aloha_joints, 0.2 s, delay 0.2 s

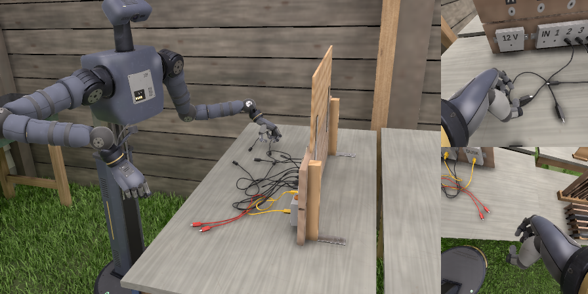R joints -32 85 17 125 76 -56 48, 386 -328 193, -26 33 -91, 95 -8 -30, 13, tips 18 27 106, 17 67 108, 6 43 74, -10 40 66, -21 39 60. L joints -14 27 43 88 62 -63 -4, 392 549 50, 24 -44 -87, -86 -51 2, 14, tips 17 -27 106, 17 -67 108, 6 -44 74, -10 -40 66, -21 -39 60. Torso joints 784. Base. Camera 1298 -1139 828, -54 75 -38, 82 56 -5
[-0.251, 0.479, 0.754, 1.531, 1.088, -1.092, -0.074, 0.14, 0.017, -0.027, 0.106, 0.017, -0.067, 0.108, 0.006, -0.044, 0.074, -0.010, -0.040, 0.066, -0.021, -0.039, 0.060, -0.556, 1.475, 0.293, 2.189, 1.321, -0.969, 0.839, 0.14, 0.018, 0.027, 0.106, 0.017, 0.067, 0.108, 0.006, 0.043, 0.074, -0.010, 0.040, 0.066, -0.021, 0.039, 0.060, 0.784, 0.000, 0.000, 0.000]

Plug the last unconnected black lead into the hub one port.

[-0.237, 0.459, 0.733, 1.487, 1.082, -1.051, -0.113, 0.14, 0.016, -0.026, 0.106, 0.017, -0.068, 0.108, 0.006, -0.043, 0.074, -0.010, -0.040, 0.066, -0.021, -0.039, 0.059, -0.556, 1.475, 0.293, 2.189, 1.321, -0.968, 0.839, 0.14, 0.018, 0.027, 0.106, 0.017, 0.067, 0.108, 0.006, 0.044, 0.074, -0.010, 0.041, 0.066, -0.021, 0.039, 0.060, 0.784, 0.000, 0.000, 0.000]
